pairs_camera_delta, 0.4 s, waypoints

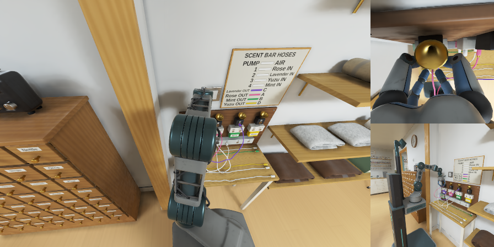R 68 34 748, 0 55 83, 72 58 -38, 28, tips 0 -23 158, 23 0 158, 0 24 158, -24 0 158. Base. Camera 810, 0 -75 -66

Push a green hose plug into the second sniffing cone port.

position x=+3 y=+5 z=-25 grip=-1 thumb thumb_x=+0 thumb_y=+1 thumb_z=+0 index index_x=+0 index_y=+0 index_z=+0 middle middle_x=+0 middle_y=+0 middle_z=+0 ring ring_x=+0 ring_y=+0 ring_z=+0 | base forward=+0 left=+0 turn_left=+0.0
